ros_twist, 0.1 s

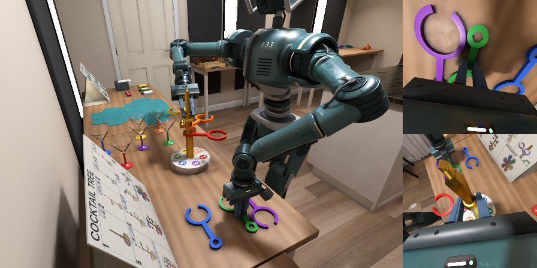R 433 1 236, 18 69 -70, 97 -25 0, 27. L 409 344 13, 0 0 -100, 100 0 0, 13. Base. Camera 741 766 566, -38 -80 -46, -90 44 -2

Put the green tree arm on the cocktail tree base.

right_twist: {linear: {x: -0.002, y: 0.001, z: -0.003}, angular: {x: 0.00, y: 0.00, z: 0.00}}
right_gripper: {position: 0.042}
left_twist: {linear: {x: 0.000, y: 0.000, z: 0.000}, angular: {x: 0.00, y: 0.00, z: 0.00}}
left_gripper: {position: 0.000}
cmd_vel: {linear: {x: 0.000, y: 0.000}, angular: {z: 0.00}}
